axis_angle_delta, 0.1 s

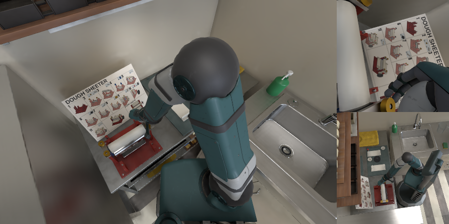R 386 321 179, 32 -12 -94, 35 93 0, 27, tips 15 25 124, 24 67 126, 6 68 125. Base. Camera 9 174 856, 53 1 -85, 1 -100 0

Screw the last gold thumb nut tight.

position: -0.1 0.0 0.0; rotation: -0.32 -0.55 0.77 1.1; gripper: 1.8; thumb: 0.0 0.4 0.0; index: 0.0 -0.6 0.0; middle: 0.0 -0.5 0.0
base: 0.0 0.0 0.0
